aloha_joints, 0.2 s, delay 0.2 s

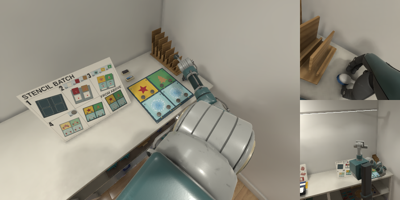R joints -10 41 33 76 4 -75 79, 299 -702 15, 11 -4 -99, -28 -96 1, 43, tips 15 18 124, 24 75 126, 6 77 125, -10 40 63, -21 39 57. Torso joints 764. Base. Head -49 57. Camera 97 -59 672, 36 -41 -84, -76 -66 0
[-0.168, 0.712, 0.582, 1.327, 0.073, -1.311, 1.371, 0.45, 0.015, 0.018, 0.124, 0.024, 0.075, 0.126, 0.006, 0.077, 0.125, -0.010, 0.040, 0.063, -0.021, 0.039, 0.057, 0.764, 0.000, 0.000, 0.000, -0.856, 0.993]

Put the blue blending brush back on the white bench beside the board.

[-0.196, 0.747, 0.627, 1.421, 0.112, -1.411, 1.345, 0.44, 0.015, 0.018, 0.124, 0.024, 0.074, 0.126, 0.007, 0.075, 0.125, -0.010, 0.040, 0.065, -0.021, 0.039, 0.060, 0.765, 0.000, 0.000, 0.000, -0.857, 0.993]
